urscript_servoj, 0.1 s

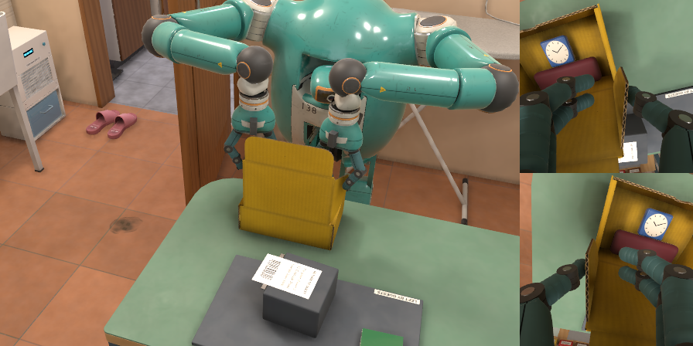R joints 99 49 -69 97 97 -95 -40, 468 -97 165, 1 -1 -100, -32 95 -1, 31, tips 0 -27 145, 12 21 147, -12 21 147. L joints 98 48 -66 97 96 -97 -39, 468 88 166, 1 0 -100, 32 95 1, 31, tips 0 27 145, 12 -21 146, -12 -21 146. Torso joints 473. Base. Camera 1378 205 844, -77 -24 -59, -31 95 1
servoj([1.7238, 0.8610, -1.1974, 1.6875, 1.6934, -1.6624, -0.6899]) # right
rq_move(192) # right
set_thumb([0.000, -0.027, 0.145]) # right
set_index([0.012, 0.021, 0.147]) # right
set_middle([-0.012, 0.021, 0.147]) # right
servoj([1.7023, 0.8330, -1.1551, 1.6845, 1.6685, -1.6853, -0.6723]) # left
rq_move(193) # left
set_thumb([0.000, 0.027, 0.145]) # left
set_index([0.012, -0.021, 0.146]) # left
set_middle([-0.012, -0.021, 0.146]) # left
set_torso([0.473])
set_base([0.000, 0.000, 0.0000])

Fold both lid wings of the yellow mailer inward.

servoj([1.7251, 0.8850, -1.1795, 1.6832, 1.7031, -1.6819, -0.8366]) # right
rq_move(186) # right
set_thumb([0.000, -0.029, 0.145]) # right
set_index([0.012, 0.023, 0.147]) # right
set_middle([-0.012, 0.023, 0.147]) # right
servoj([1.7031, 0.8580, -1.1365, 1.6816, 1.6802, -1.7049, -0.8229]) # left
rq_move(186) # left
set_thumb([0.000, 0.028, 0.145]) # left
set_index([0.012, -0.023, 0.146]) # left
set_middle([-0.012, -0.023, 0.146]) # left
set_base([0.000, 0.000, -0.0001])
